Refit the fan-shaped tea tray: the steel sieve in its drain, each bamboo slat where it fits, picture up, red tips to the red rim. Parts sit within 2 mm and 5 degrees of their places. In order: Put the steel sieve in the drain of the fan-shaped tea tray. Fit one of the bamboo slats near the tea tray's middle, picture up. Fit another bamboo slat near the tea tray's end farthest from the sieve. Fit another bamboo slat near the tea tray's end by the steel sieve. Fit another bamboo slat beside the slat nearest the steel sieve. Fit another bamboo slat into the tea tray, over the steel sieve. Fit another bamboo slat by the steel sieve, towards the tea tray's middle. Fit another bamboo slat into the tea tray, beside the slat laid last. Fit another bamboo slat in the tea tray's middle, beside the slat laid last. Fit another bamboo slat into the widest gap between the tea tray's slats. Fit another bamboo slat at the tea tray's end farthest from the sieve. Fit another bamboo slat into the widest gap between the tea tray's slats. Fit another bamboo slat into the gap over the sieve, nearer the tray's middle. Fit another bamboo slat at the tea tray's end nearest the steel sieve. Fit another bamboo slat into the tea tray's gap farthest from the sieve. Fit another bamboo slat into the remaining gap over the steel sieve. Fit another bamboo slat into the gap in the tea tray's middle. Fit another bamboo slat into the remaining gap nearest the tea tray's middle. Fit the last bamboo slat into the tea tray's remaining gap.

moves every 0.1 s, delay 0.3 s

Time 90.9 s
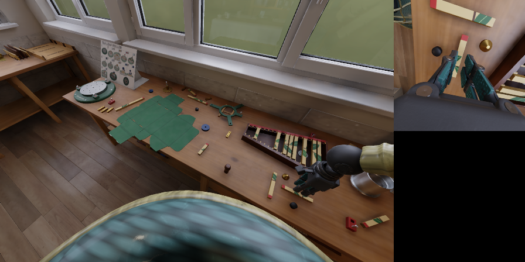C548 R611649304500600500551500586019e663500246 E515549

hold
hold
hold
hold
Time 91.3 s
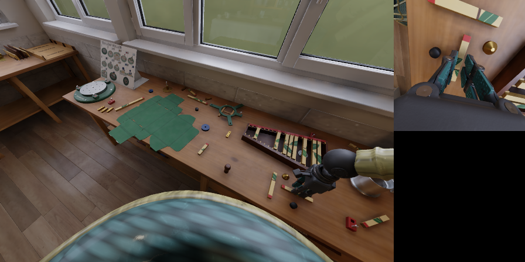C548 R611652304500600500550500587019e664502248 E515549

hold
hold
R499504500
R500508500
R500509501
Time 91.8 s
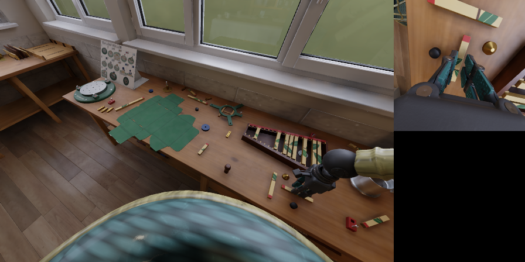C548 R611652304500600500550500587019e664502248 E515549

R500508501
R500505500
R499503500
hold
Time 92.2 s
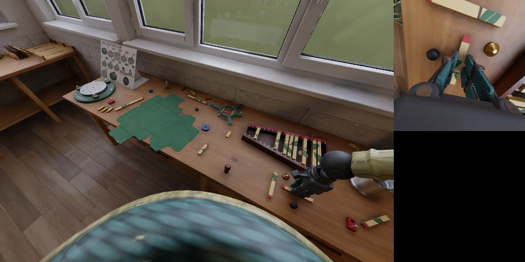C548 R611656304500600500550500587019e665505251 E515549

R500500500500500500491
hold
hold
hold
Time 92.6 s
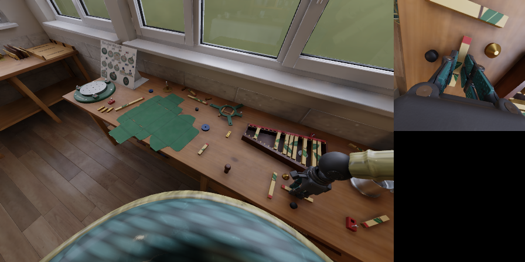C548 R611657304500600500550500587019e665505252 E515549

R500499500
R499491500500500500494e499496492
R499482501e496489486
R499473506500501500500e492483485
R498468515500505500500e490481489
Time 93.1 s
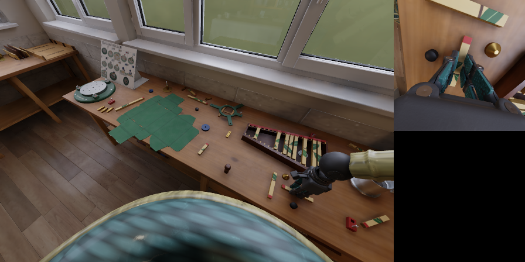C548 R611656304500600500550500587016e665505252 E515549

R496471529499516500500e487483505
R495478542499526500500e485487522
R494486550500531500500e483490535
R494492552501532500500e481492541
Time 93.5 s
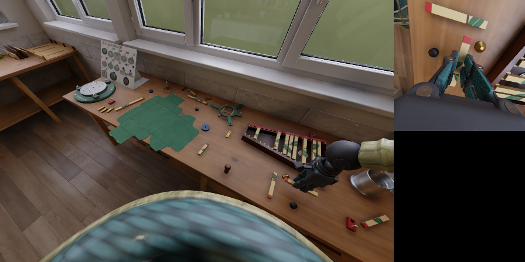C548 R610644309500600500556500583016e662499246 E515549

R494497552501532499500e479495544
R495500553501532499500
R495501553501533500500
R494500553501533500500e477500541
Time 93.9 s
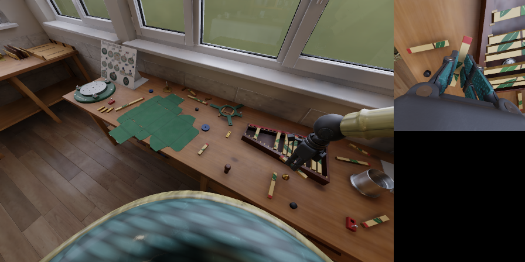C548 R608638331500600499587500549016e654494260 E515549

R494500551501531500500e477502539
R495500549501530500500e476502537
R496501544501527499500e477503532
R496501537501523499500
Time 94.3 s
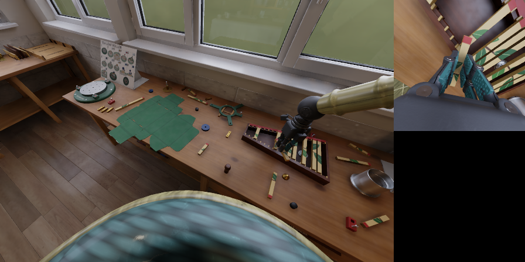C548 R604638357500600499600500495016e640493284 E515549

R498502528501518500500
R499504520501513500500
R499506512501508500500
R499507505500504500500
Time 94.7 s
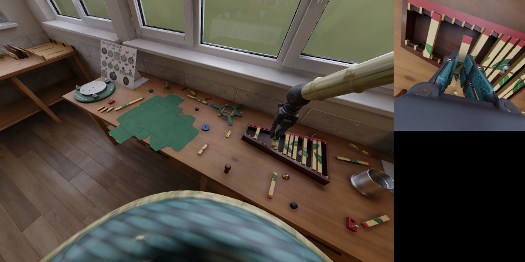C548 R602639372500600500593500463016e633494294 E515549

R500507502500502500500
R501507500
R500505499
hold
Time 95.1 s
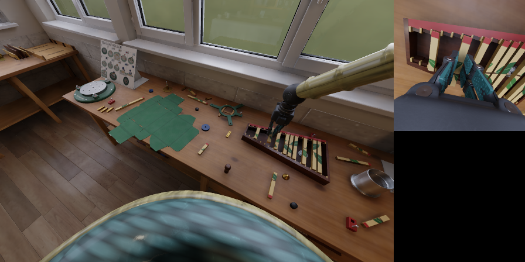C548 R602641377499600500588500453016e629496299 E515549

R500500500
hold
hold
hold
hold
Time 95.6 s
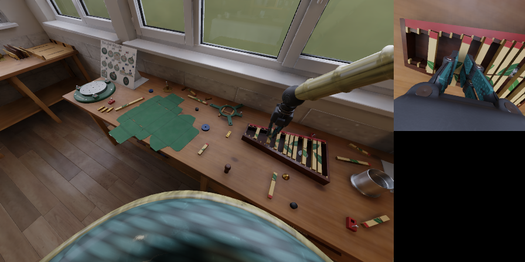C548 R602643377499600500588501452016e629497301 E515549

R500502500500501499500
R500504500
R499505500
R499505500
R500504500501500500500
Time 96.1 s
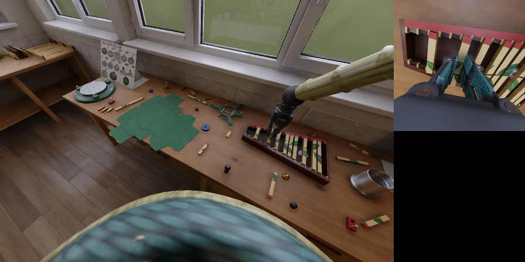C548 R602644377500600500588500452016e628497301 E515549

R499503499
R499503499e503503501
R500503500
hold
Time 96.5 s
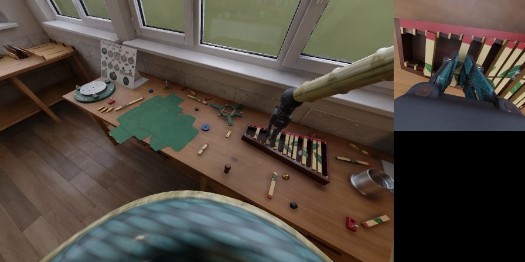C548 R602646377500600501587500452016e627497303 E515549

hold
hold
R500500500500500500510
R500500500500500500503
